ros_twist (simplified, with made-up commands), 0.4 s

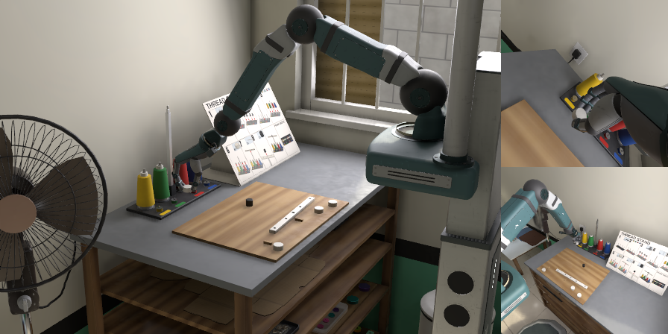R 704 82 105, 5 0 -100, 99 10 5, 21, tips 15 27 125, 24 62 126, 6 63 125. Base. Camera -328 1674 846, 43 -84 -34, -89 -46 0

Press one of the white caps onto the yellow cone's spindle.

twist: {linear: {x: 0.214, y: 0.019, z: 0.103}, angular: {x: 0.00, y: 0.00, z: 0.00}}
gripper: {position: 0.006}
thumb: {thumb_x: 0.001, thumb_y: 0.012, thumb_z: -0.003}
index: {index_x: -0.001, index_y: -0.005, index_z: -0.001}
middle: {middle_x: -0.001, middle_y: -0.002, middle_z: -0.001}
cmd_vel: {linear: {x: 0.000, y: 0.000}, angular: {z: 0.000}}
